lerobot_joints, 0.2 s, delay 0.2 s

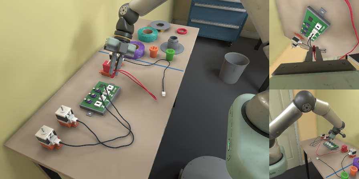R joints 45 50 46 94 7 52 36, 589 7 130, 3 64 -77, -76 -48 -43, 10. Torso joints 513. Camera 300 488 578, 28 -66 -70, -92 -38 -1
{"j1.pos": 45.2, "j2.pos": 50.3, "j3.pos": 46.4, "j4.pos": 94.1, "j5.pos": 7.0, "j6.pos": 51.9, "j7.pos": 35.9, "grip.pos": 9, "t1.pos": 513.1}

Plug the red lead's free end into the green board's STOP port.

{"j1.pos": 38.7, "j2.pos": 56.4, "j3.pos": 36.5, "j4.pos": 83.3, "j5.pos": 15.1, "j6.pos": 58.8, "j7.pos": 62.4, "grip.pos": 0, "t1.pos": 513.2}
